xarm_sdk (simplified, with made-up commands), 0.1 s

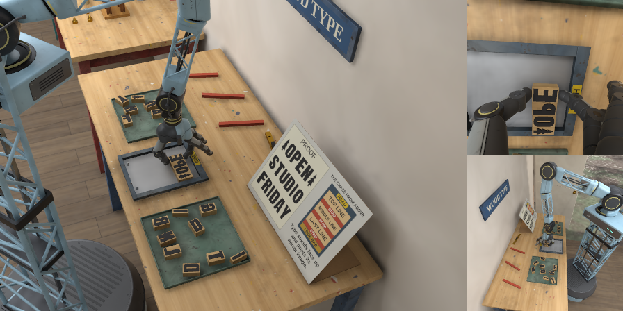R 402 -281 897, 4 -1 -100, 79 -61 4, 48, tips 0 -37 176, 30 116 164, 0 35 178, -30 116 164. Base. Camera -603 -1003 2139, 64 31 -71, 49 -87 5
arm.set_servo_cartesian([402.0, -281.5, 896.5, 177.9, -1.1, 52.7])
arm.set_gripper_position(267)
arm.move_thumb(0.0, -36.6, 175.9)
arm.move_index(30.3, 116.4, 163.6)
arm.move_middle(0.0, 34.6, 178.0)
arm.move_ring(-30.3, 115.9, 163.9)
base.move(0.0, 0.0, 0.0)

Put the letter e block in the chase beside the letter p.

arm.set_servo_cartesian([401.9, -281.7, 896.9, 177.9, -1.1, 52.7])
arm.set_gripper_position(275)
arm.move_thumb(0.0, -37.6, 175.8)
arm.move_index(30.3, 116.1, 163.8)
arm.move_middle(0.0, 35.4, 177.9)
arm.move_ring(-30.3, 116.5, 163.4)
